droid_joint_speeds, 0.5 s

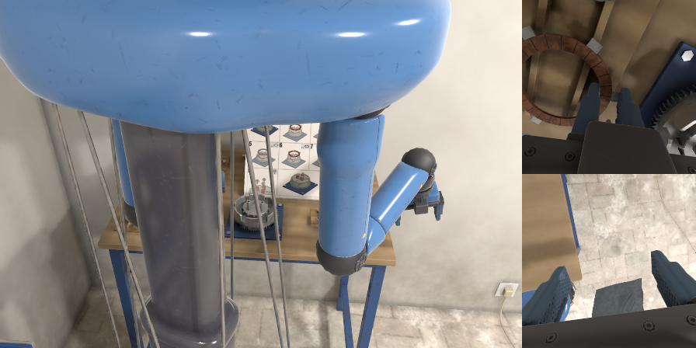R joints 18 -3 110 0 -86 140, 476 -344 133, 35 -11 -93, 34 -91 23, 94. L joints 6 -9 103 0 -93 25, 377 245 39, 1 0 -100, 51 -86 1, 23. Torso joints 830. Base. Camera -590 -348 920, 76 33 -56, 41 -91 1

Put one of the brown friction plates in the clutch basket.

[0.00, 0.00, 0.00, 0.00, 0.00, 0.00, 0.00, -0.38, 0.01, 0.38, 0.05, -0.14, 0.21, 1.00, 0.000, 0.000, 0.000, 0.000]
